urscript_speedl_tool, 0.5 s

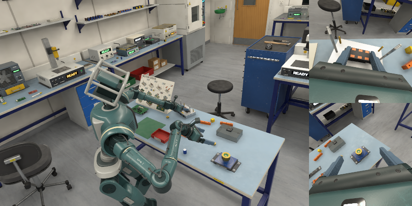R 204 811 975, 79 57 21, 26 0 -97, 110. L 155 1047 1681, 76 49 42, 49 0 -87, 57. Base. Camera 1883, -6 50 87, 99 12 0

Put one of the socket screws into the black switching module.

speedl(in_tool([0.000, 0.000, 0.000, 0.00, 0.00, 0.00]), a=5) # right
rq_move(0) # right
speedl(in_tool([0.002, 0.000, -0.004, 0.00, 0.00, 0.00]), a=5) # left
rq_move(88) # left
set_base([0.000, 0.000, 0.000])
